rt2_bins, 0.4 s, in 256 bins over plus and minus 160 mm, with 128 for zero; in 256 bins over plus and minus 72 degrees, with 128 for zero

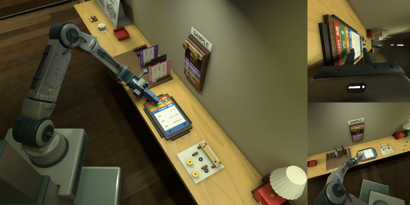R 326 -456 56, -59 -76 -26, -24 -15 96, 26. Base. Camera -407 -466 984, 61 2 -79, 1 -100 -1

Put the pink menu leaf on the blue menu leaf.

0 147 138 138 120 103 142 195 128 128 128
